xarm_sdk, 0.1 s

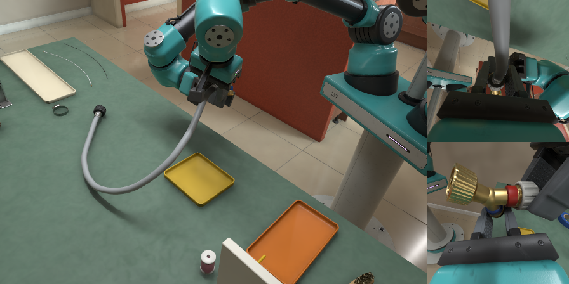R 685 -27 172, -44 90 -6, 84 43 34, 25. L 724 -7 218, -18 -30 -94, 56 -81 16, 32. Camera 1038 581 617, -37 -67 -64, -90 43 6
right.set_servo_cartesian([685.3, -26.9, 171.6, 100.8, -69.9, -164.1])
right.set_gripper_position(230)
left.set_servo_cartesian([724.4, -6.5, 218.2, 170.4, 18.2, 31.4])
left.set_gripper_position(293)

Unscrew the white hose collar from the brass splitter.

right.set_servo_cartesian([684.5, -26.3, 171.2, 101.4, -70.4, -163.8])
right.set_gripper_position(2)
left.set_servo_cartesian([724.3, -7.0, 217.7, 183.9, 17.8, 35.6])
left.set_gripper_position(4)
